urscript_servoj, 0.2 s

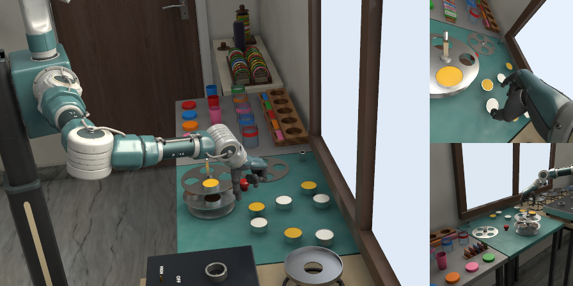R joints 65 89 -78 99 105 -43 -28, 482 -406 927, 0 1 -100, 87 50 0, 40, tips 15 9 124, 15 84 125, 7 43 74, -10 41 66, -21 39 60. Torso joints 703. Base. Camera 23 -1631 1745, 26 85 -46, 94 -34 -9
servoj([1.1388, 1.5467, -1.3655, 1.7238, 1.8262, -0.7522, -0.4947])
rq_move(150)
set_thumb([0.015, 0.009, 0.124])
set_index([0.015, 0.084, 0.125])
set_middle([0.007, 0.043, 0.074])
set_ring([-0.010, 0.041, 0.066])
set_little([-0.021, 0.039, 0.060])
set_torso([0.703])
set_base([0.000, 0.000, 0.0000])

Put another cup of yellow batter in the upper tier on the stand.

servoj([1.1922, 1.4359, -1.4111, 1.4433, 1.9608, -0.8064, -0.7111])
rq_move(149)
set_middle([0.007, 0.044, 0.074])
